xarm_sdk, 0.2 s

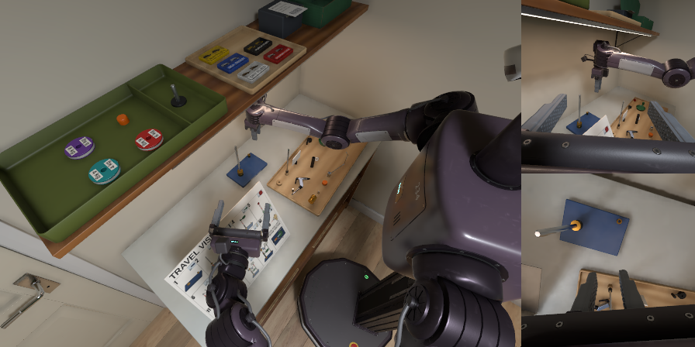R 640 -309 232, 1 0 -100, 7 -100 0, 29. L 478 108 421, 28 -96 -8, -96 -28 3, 110. Base. Camera 296 355 988, 26 -52 -81, -92 -39 -5
right.set_servo_cartesian([639.7, -309.5, 232.0, 180.0, -0.5, 3.9])
right.set_gripper_position(225)
left.set_servo_cartesian([478.4, 107.7, 421.4, 162.2, -85.2, -55.8])
left.set_gripper_position(850)
base.move(0.0, 0.0, 0.0)

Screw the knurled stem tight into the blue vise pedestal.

right.set_servo_cartesian([640.6, -307.0, 232.2, 180.0, -0.5, 4.0])
left.set_servo_cartesian([479.6, 110.1, 420.7, 161.2, -85.2, -54.8])
base.move(-0.2, -0.5, 0.0)
